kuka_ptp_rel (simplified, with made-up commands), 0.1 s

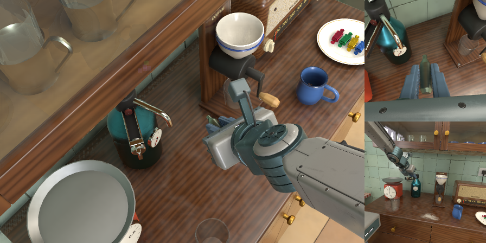R joints -16 6 47 128 72 1 99, 293 457 1132, 29 68 -67, 94 -35 4, 17. Torso joints 562. Camera -23 233 1742, 39 39 -84, 63 -78 -7

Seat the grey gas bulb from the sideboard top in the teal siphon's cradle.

PTP_REL {A1 -3.58, A2 0.65, A3 -0.46, A4 0.09, A5 0.35, A6 -5.29, A7 3.20}
GRIP(0.0)
